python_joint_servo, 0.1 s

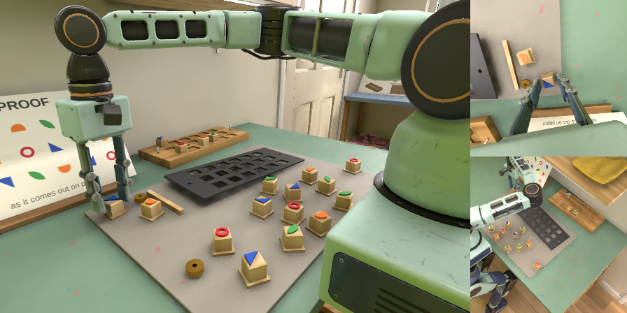R joints 26 82 89 100 -82 87 63, 497 197 51, 0 0 -100, -18 98 0, 41. Torso joints 317. Base. Camera 20 372 301, 63 -69 -36, -74 -68 0
arm.servo_j([0.462, 1.424, 1.547, 1.745, -1.429, 1.522, 1.099])
arm.gripper.move(0.041)
torso.move(0.317)
base.move(0.000, 0.000, 0.000)

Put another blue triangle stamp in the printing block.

arm.servo_j([0.462, 1.446, 1.543, 1.746, -1.452, 1.520, 1.101])
